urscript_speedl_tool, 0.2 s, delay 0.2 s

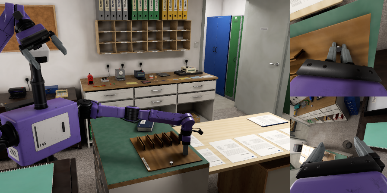R -325 106 803, 66 67 -34, -70 38 -60, 94. L 242 759 1280, 0 100 0, -14 0 -99, 18. Base. Camera 782, 0 30 96, 100 1 0

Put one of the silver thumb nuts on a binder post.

speedl(in_tool([0.000, 0.000, 0.000, 0.00, 0.00, 0.00]), a=5) # right
rq_move(0) # right
speedl(in_tool([-0.001, 0.000, -0.161, 0.01, 0.02, -1.72]), a=5) # left
rq_move(255) # left
set_base([0.000, 0.000, 0.00])
